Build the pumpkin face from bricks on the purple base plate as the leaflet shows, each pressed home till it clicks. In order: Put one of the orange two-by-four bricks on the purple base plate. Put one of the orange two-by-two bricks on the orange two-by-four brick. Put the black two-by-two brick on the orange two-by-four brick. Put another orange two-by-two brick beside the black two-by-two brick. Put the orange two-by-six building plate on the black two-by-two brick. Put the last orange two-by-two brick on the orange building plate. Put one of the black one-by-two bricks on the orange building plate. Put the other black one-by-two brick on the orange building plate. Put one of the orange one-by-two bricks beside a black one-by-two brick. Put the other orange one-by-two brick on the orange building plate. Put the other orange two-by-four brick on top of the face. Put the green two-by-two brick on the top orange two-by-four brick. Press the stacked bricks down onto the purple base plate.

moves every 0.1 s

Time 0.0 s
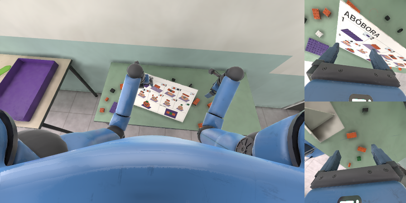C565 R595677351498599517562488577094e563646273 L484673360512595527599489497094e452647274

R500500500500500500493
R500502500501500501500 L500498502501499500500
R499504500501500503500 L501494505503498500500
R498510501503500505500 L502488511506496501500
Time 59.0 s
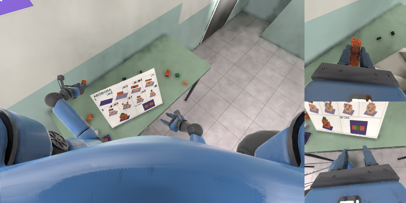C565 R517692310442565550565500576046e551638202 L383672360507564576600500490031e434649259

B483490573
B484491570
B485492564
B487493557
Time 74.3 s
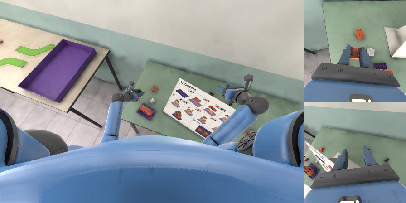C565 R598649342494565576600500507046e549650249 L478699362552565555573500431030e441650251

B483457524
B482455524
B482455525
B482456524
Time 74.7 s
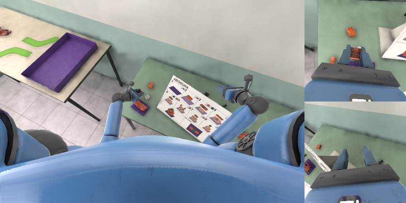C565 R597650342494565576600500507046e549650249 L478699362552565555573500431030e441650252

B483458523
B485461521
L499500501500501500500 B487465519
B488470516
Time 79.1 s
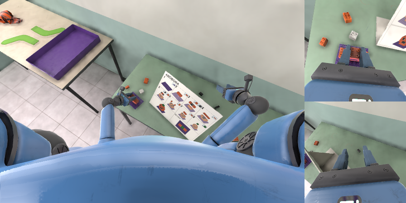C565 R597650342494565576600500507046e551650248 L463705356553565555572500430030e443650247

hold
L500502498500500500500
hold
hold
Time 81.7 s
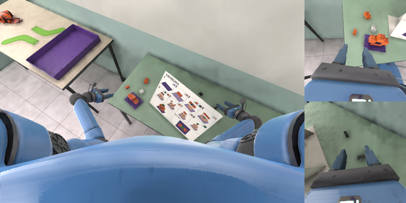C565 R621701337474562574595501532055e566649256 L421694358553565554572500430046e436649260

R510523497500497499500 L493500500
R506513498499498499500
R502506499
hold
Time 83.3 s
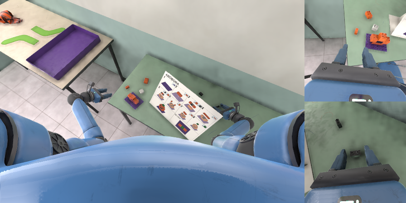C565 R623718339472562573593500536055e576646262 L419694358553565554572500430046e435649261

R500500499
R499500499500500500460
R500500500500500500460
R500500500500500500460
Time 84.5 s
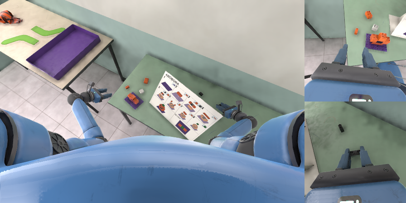C565 R622709340472562573593500536031e573647261 L419694358553565554572500430046e435649261

R487456507500499498500
R480453511500499497500
R477453513500499497500
R477453514500499497500
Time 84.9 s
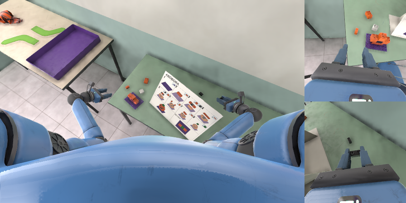C565 R614689344474564572593496537031e564649257 L419694358553565554572500430046e435649261

R476454513501499497500
R473455512501499498500
R469457512500499498500
R466460511
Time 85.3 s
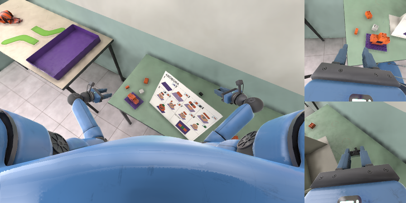C565 R603672349476565572592492537031e558650255 L419694358553565554572500430046e435649261

R462464509501499500500
R458467508
R455470507501499501500
R453474505500499502500
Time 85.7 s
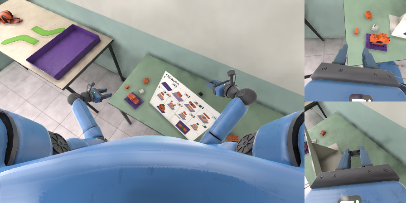C565 R582655353476564572592492538031e554650252 L419694358553565554572500430046e435649261

R452477504500499503500
R451478504501499503500
R450480503501498503500
R449482503501498503500
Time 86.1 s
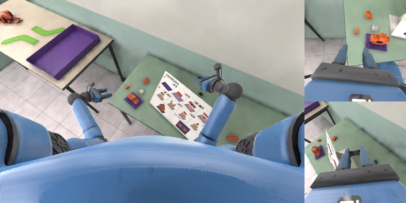C565 R563647355472563572592495539031e551650249 L419694358553565554572500430046e435649261

R448486503501498502500
R447491502500498502500
R446497501500497502500
R446503501501496502500
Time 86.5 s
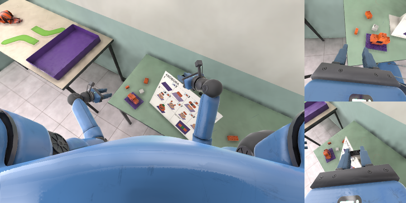C565 R536643356468562572590498543031e551650247 L419694358553565554572500430046e435649261

R447510500501495502500
R448516499500495502500
R451522498499494501500
R453527497499494501500
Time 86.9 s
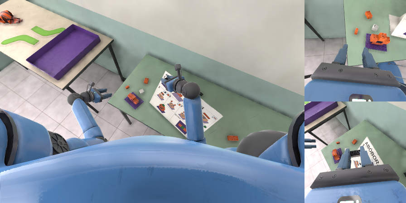C565 R514651356461561569587499550031e552650246 L419694358553565554572500430046e435649261

R456532496500493501500
R458535495500493500500
R460537495500493500500
R461538496500493500500
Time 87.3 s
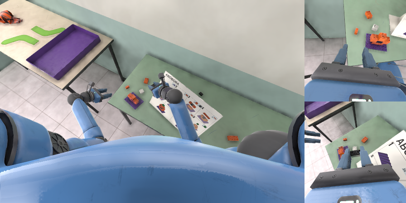C565 R495666354454561564581500558031e553650245 L419694358553565554572500430046e435649261

R461538496500493500500
R460537496499493500500
R460538496499493500500
R461538496500493500500
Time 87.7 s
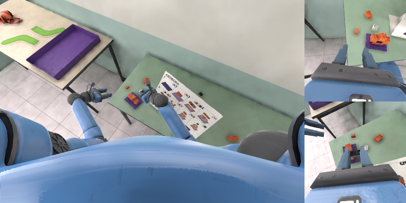C565 R477682352448562559575500566031e551650249 L419694358553565554572500430046e435649261

R464537496500494500500
R468535496500495500500
R480530497499496500500
R492525499
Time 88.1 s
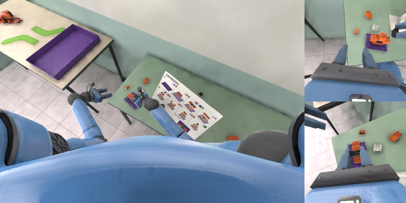C565 R465696350444562555570501571031e546650255 L419694358553565554572500430046e435649261

R498520501
R500514501 L500499500
R501508500
hold
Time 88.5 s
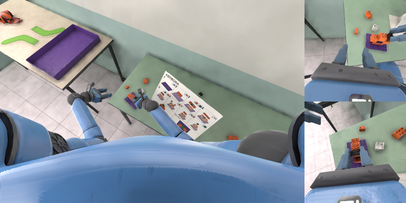C565 R464702350444562555570501571031e545650256 L419694358553565554572500430046e435649261

hold
hold
R500502502501499499500
R499504503
R499503502
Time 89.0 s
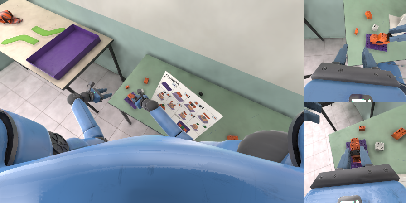C565 R464703351444562555570499572031e545650257 L419694358553565554572500430046e435649261

R500503501
R500503500
R500502500
R500504500
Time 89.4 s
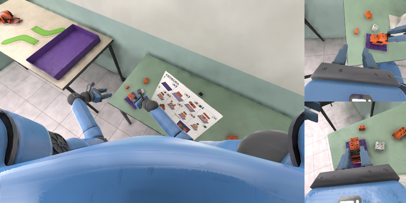C565 R464704351444562555570499572031e544650257 L419694358553565554572500430046e435649261

R500507500499500499500
R499509501
R499510501498500498500
R500511500
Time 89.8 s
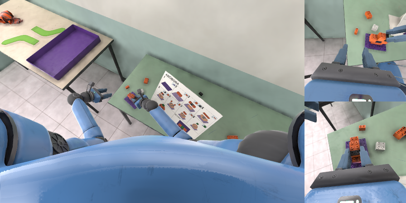C565 R463705353444562555570500572031e543650259 L419694358553565554572500430046e434649262

R500510499
R501506499499500499500
R502502498500500499500
R502501498
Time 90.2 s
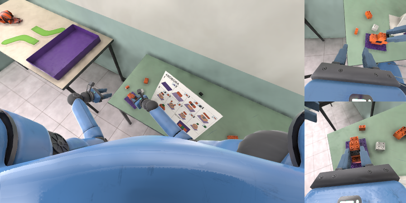C565 R464705352444562555570500572031e544650258 L419694358553565554572500430046e435649261

hold
hold
hold
hold
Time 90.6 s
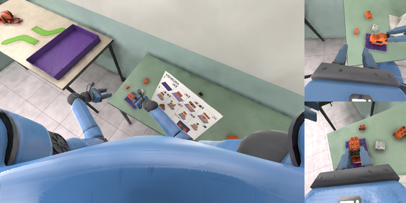C565 R464705352444562555570499572031e544650258 L419694358553565554572500430046e435649261

R500501500500500500516
hold
hold
hold
hold
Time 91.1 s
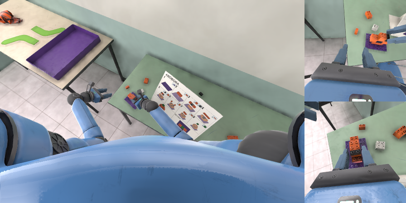C565 R464705351444562555570499572046e544650257 L419694358553565554572500430046e435649261

R500499500
hold
R501495499
R501489499500500500509
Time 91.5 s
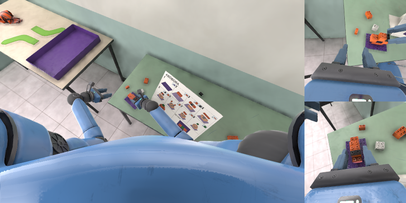C565 R465704351444562555570499572053e545650257 L419694358553565554572500430046e435649261

R505479499500500499500
R510469500500499498500
R519464503500498496500
R528462507500498493500
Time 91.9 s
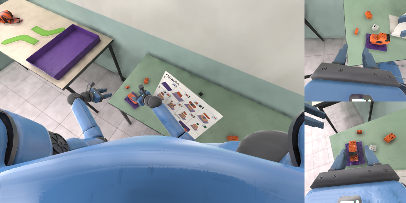C565 R471690352446565554568496573056e547650254 L419694358553565554572500430046e435649261

R533461510500498491500
R535461511500498491500
R535461511500498491500
R535460511500498490500
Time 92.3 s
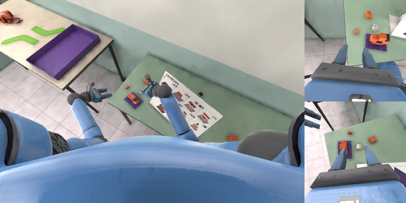C565 R486673356454572552565487575056e548650255 L419694358553565554572500430046e435649261

R535460511500498490500
R535460512500498491500
R535460512501498491500
R536461512501498490500
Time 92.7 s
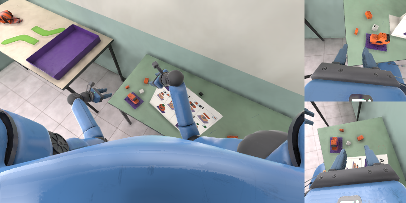C565 R500657360461576551560479577056e546649263 L419694358553565554572500430046e435649261

R538465514500498490500
R540469517500496490500
R544477520500493490500
R546486522499491491500
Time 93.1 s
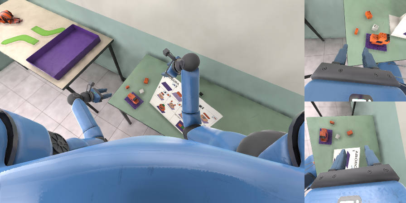C565 R520643368470582549549470582056e546646277 L419694358553565554572500430046e435649261

R546499524499489492500
R544511525498487492500
R540522525497486493500
R535529524497485495500
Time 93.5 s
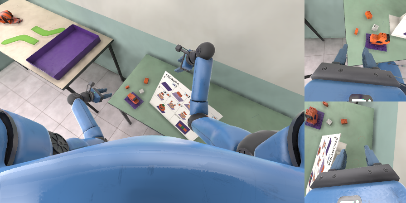C565 R539650379470587539528469591056e552641288 L419694358553565554572500430046e435649261

R532534521498485496500
R531537519498485495500
R532539515497485495500
R533539512496484495500
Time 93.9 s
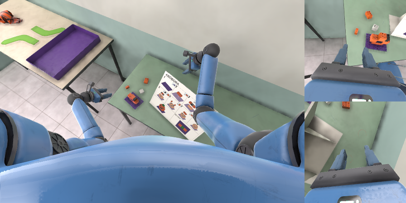C565 R551664386468590529507472596056e558637295 L419694358553565554572500430046e435649261

R534538507496484495500
R534538502496484495500
R534538496496484494500
R535537492496484493500
